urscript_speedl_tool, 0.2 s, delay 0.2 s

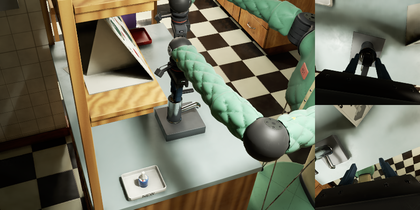R 95 952 1393, 0 100 0, -14 0 99, 66. L 81 1010 1151, -4 100 -1, -30 0 95, 46. Base. Camera 1185, 1 68 73, 100 -1 0

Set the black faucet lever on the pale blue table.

speedl(in_tool([0.000, 0.000, 0.000, 0.00, 0.00, 0.00]), a=5) # right
rq_move(101) # right
speedl(in_tool([0.000, 0.000, 0.000, 0.00, 0.00, 0.00]), a=5) # left
rq_move(226) # left
set_base([0.000, 0.000, 0.00])
